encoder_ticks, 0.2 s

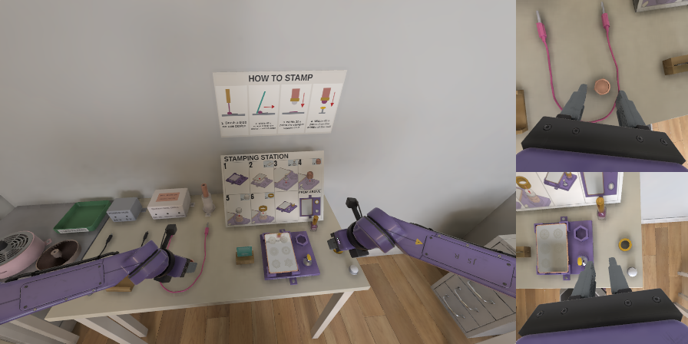R joints 92 76 80 130 46 78 25, 467 -248 919, 40 9 -91, 21 -98 0, 27. L joints 87 75 69 131 35 65 34, 443 238 839, 41 -12 -91, -28 -96 -1, 54. Torso joints 737. Base. Camera 136 0 1465, 78 -1 -62, -1 -100 0
3096,2914,2954,3532,2567,2935,2333,27,3041,2899,2828,3540,2443,2789,2434,54,737,0,0,2048

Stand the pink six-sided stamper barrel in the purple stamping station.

3096,2914,2954,3532,2566,2935,2333,27,3015,2863,2816,3493,2436,2744,2447,54,737,0,0,2048
